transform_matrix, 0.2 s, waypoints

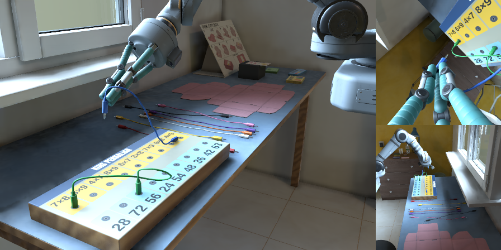R 550 471 222, 12 82 -56, -7 -56 -83, 7. Camera 58 1030 430, 45 -82 -35, -88 -48 0
matrix: 0.991 -0.068 0.117 0.550 -0.135 -0.561 0.817 0.471 0.011 -0.825 -0.565 0.222; gripper: 0.007

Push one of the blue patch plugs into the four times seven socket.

matrix: 0.989 -0.121 0.089 0.534 -0.144 -0.603 0.785 0.493 -0.042 -0.789 -0.613 0.163; gripper: 0.000
